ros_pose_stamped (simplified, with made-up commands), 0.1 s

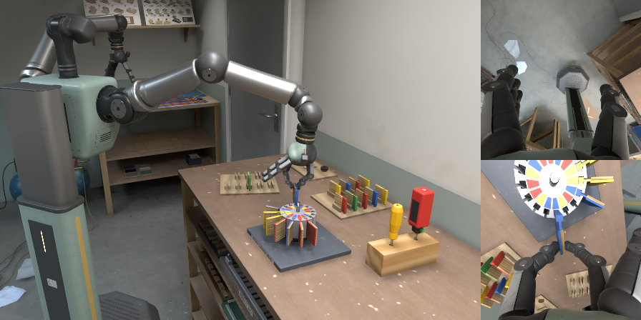R 143 -821 161, -6 13 -99, -38 91 15, 3, tips 0 -10 145, 23 104 128, 0 11 146, -23 104 128. L 606 239 375, 0 0 -100, 0 -100 0, 126, tips 0 76 145, 23 -74 147, 0 -74 147, -23 -74 147. Base. Camera -987 -1121 678, 86 38 -35, 40 -92 -1
right_pose: {position: {x: 0.1430, y: -0.8207, z: 0.1608}, orientation: {x: 0.197, y: -0.977, z: -0.072, w: 0.019}}
right_gripper: {position: 0.0026}
right_thumb: {thumb_x: 0.0000, thumb_y: -0.0096, thumb_z: 0.1452}
right_index: {index_x: 0.0230, index_y: 0.1038, index_z: 0.1280}
right_middle: {middle_x: 0.0000, middle_y: 0.0107, middle_z: 0.1464}
right_ring: {ring_x: -0.0230, ring_y: 0.1038, ring_z: 0.1280}
left_pose: {position: {x: 0.6059, y: 0.2389, z: 0.3752}, orientation: {x: -1.000, y: 0.000, z: 0.001, w: 0.001}}
left_gripper: {position: 0.1261}
left_thumb: {thumb_x: 0.0000, thumb_y: 0.0757, thumb_z: 0.1449}
left_index: {index_x: 0.0230, index_y: -0.0741, index_z: 0.1465}
left_middle: {middle_x: 0.0000, middle_y: -0.0741, middle_z: 0.1465}
left_ring: {ring_x: -0.0230, ring_y: -0.0741, ring_z: 0.1465}
base: {forward: 0.0000, left: 0.0000, turn_left: 0.000}

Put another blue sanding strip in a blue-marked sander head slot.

right_pose: {position: {x: 0.1432, y: -0.8210, z: 0.1586}, orientation: {x: 0.197, y: -0.977, z: -0.072, w: 0.019}}
right_gripper: {position: 0.0000}
right_thumb: {thumb_x: 0.0000, thumb_y: 0.0035, thumb_z: 0.1390}
right_index: {index_x: 0.0230, index_y: 0.1034, index_z: 0.1284}
right_middle: {middle_x: 0.0000, middle_y: -0.0034, middle_z: 0.1402}
right_ring: {ring_x: -0.0230, ring_y: 0.1034, ring_z: 0.1284}
left_pose: {position: {x: 0.6059, y: 0.2390, z: 0.3751}, orientation: {x: -1.000, y: 0.000, z: 0.001, w: 0.001}}
